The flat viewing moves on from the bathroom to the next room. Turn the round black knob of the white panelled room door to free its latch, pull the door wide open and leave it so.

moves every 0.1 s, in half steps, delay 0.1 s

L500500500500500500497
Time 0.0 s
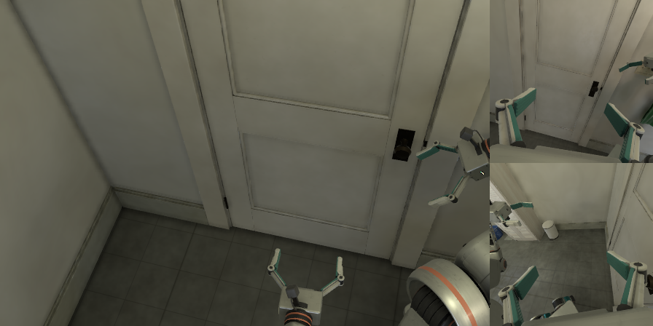C555 R589824451422562497498503600144e710741475 L509831403519520596598500481144e537888317

R506504499498502498500 L508508515494500499500
R515512496495506493500e502498496 L520522537484502500493
R527522493491512489500e504500499 L536538565472504501500
R537532491488516484500e505504507 L548552585464506500495
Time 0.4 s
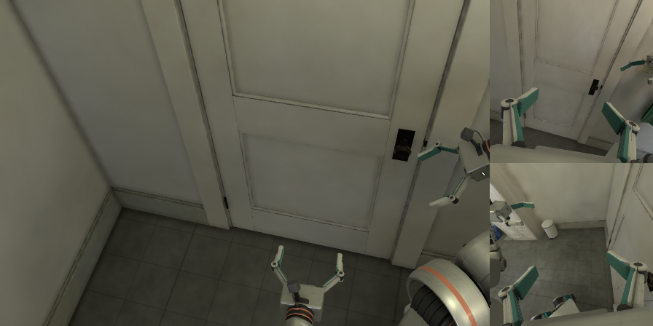C555 R591825450423564498501505600144e710741474 L512833408520527594598498480136e535886316

R546540490486518482500e504506513 L557560596460508499500
R550542486484518480500e504510519 L560562600462508497495
R546540488486518482500e502510520 L564560601466506498500
R540534489488516484500e500510518 L566560603470506496495
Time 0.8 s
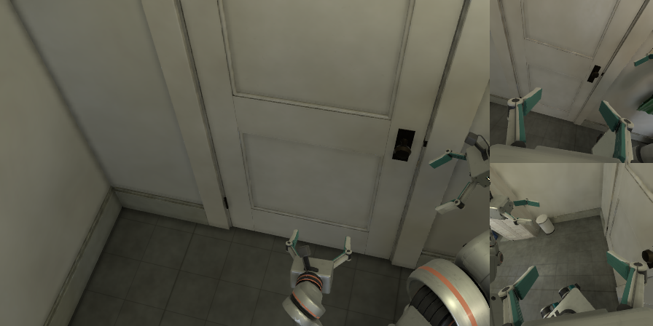C555 R598832448430571500513513598144e711742477 L522844424524546585597492476126e524877317

R527524493491512489500e499508512 L568556603475506493500
L570552603479506491495
R506506499 L572548602483506490500
L576544600487506490494e436460575
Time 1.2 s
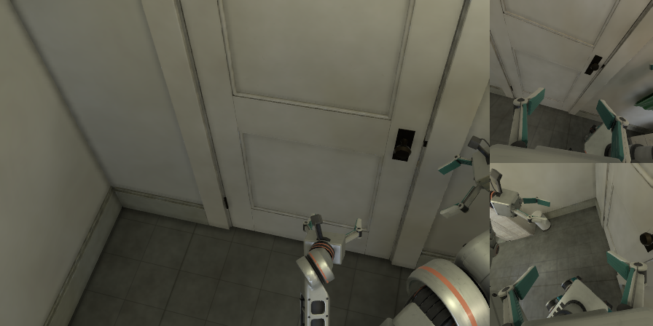C555 R602835447433575501518516597144e711743478 L533853441530557577595485474116e512868325

L578542600489504491500e445476588
R500500500 L578538600491504489495e458498610
L580534603493504489500e474518628
L582528603493504489495e489534640
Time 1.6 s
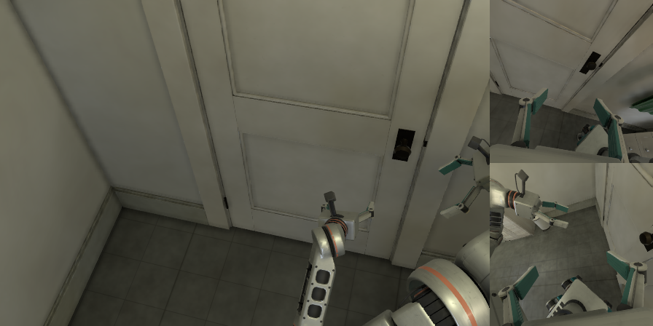C555 R602835447434575501518516597144e711743478 L546860458535560572594478473105e504865342

L584526605493502489500
L585522607493502489496
L585522607493502491500
L585520607493502493500
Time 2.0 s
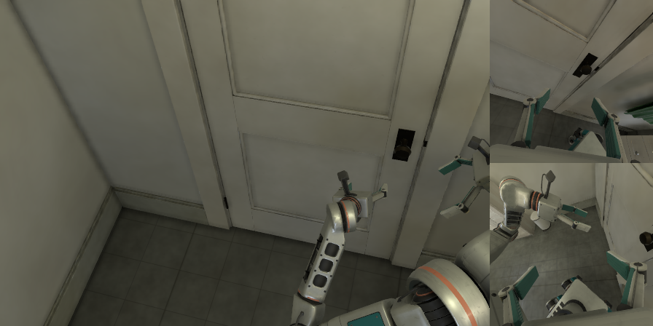C555 R602835447434575501518516597144e711743478 L560864475540561569592471473096e505871366

L586520605493500493500
L586520605493500493500
L582524601495500495500e553520621
L577526598494500497500e557518610
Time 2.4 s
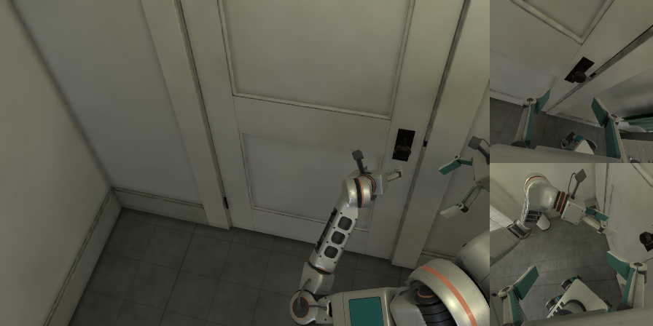C555 R602835447434575501518516597144e711743478 L574868492542562566590466474096e512874389

L565526581496498498500
L549520560496498498500
L532514538
L515508522
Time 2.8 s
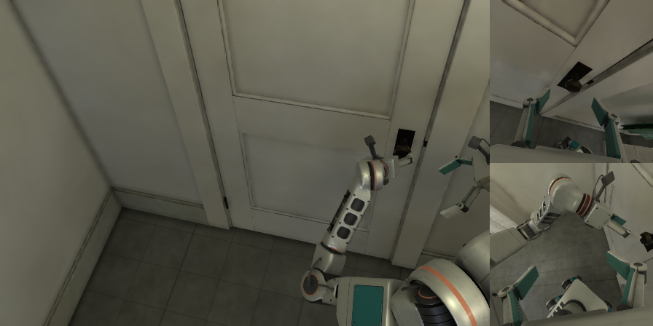C555 R602835447434575501518516597144e711743478 L584872503543564564590464475096e519876401

L507504511
hold
L502500500
L502500500
hold
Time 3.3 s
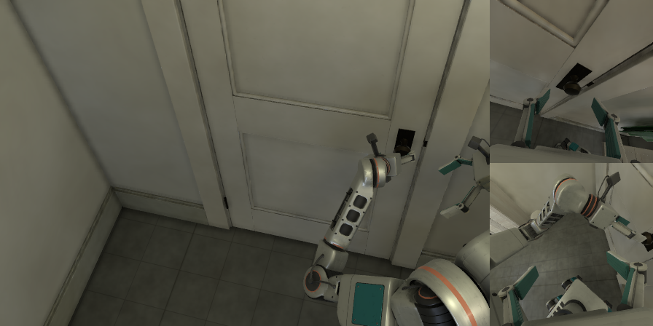C555 R602835447434575500518516597144e711743478 L585872505543564564590464475096e520876402

hold
L502502502500500500491
L512516516502502500500
L524534531502502502484
L537550545
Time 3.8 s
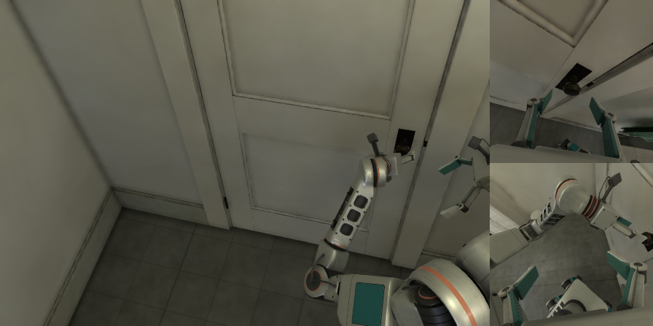C555 R602835447434575500518516597144e711743478 L586874507543563564590465475079e522877403

L540556553502500502496
L540556553
L534550549502500500497
L527542540
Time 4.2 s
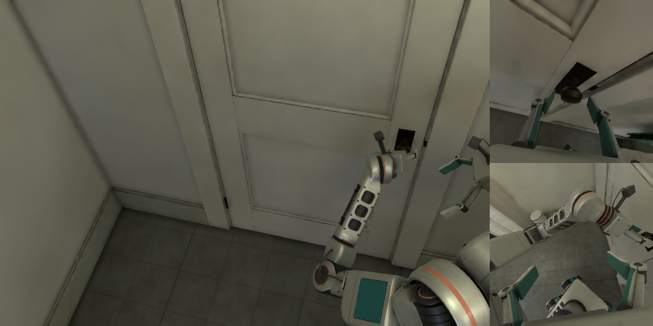C555 R602835447434575500518516597144e711743478 L593883515543563565590465474072e529881407

L520532531
L512518520
hold
hold
